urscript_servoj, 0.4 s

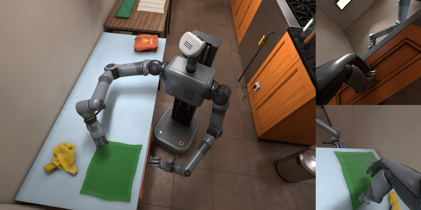R joints 46 71 -28 99 98 -73 -23, 609 -273 917, -1 0 -100, 57 82 0, 62, tips 17 7 124, 27 86 124, 6 86 125, -16 86 121. L joints 12 17 -15 74 137 -61 -112, 544 6 698, 37 -88 -31, -11 29 -95, 10, tips 17 -34 122, 25 -60 124, 6 -61 123, -14 -58 121. Torso joints 515. Base. Camera 777 167 1841, -48 -25 -84, -50 87 2
servoj([0.8104, 1.2409, -0.4906, 1.7236, 1.7134, -1.2781, -0.4032]) # right
rq_move(89) # right
set_thumb([0.017, 0.007, 0.124]) # right
set_index([0.027, 0.086, 0.124]) # right
set_middle([0.006, 0.086, 0.125]) # right
set_ring([-0.016, 0.086, 0.121]) # right
servoj([0.2058, 0.3029, -0.2542, 1.2953, 2.3939, -1.0655, -1.9512]) # left
rq_move(227) # left
set_thumb([0.017, -0.034, 0.122]) # left
set_index([0.025, -0.060, 0.124]) # left
set_middle([0.006, -0.061, 0.123]) # left
set_ring([-0.014, -0.058, 0.121]) # left
set_torso([0.515])
set_base([0.000, 0.000, 0.0000])

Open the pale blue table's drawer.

servoj([0.8080, 1.2448, -0.4879, 1.7279, 1.7144, -1.2778, -0.4026]) # right
set_middle([0.006, 0.087, 0.125]) # right
set_ring([-0.016, 0.087, 0.121]) # right
servoj([0.1934, 0.3165, -0.2495, 1.3127, 2.3988, -1.0700, -1.9447]) # left
rq_move(255) # left
set_thumb([0.019, -0.056, 0.113]) # left
set_index([0.024, -0.049, 0.119]) # left
set_middle([0.006, -0.058, 0.122]) # left
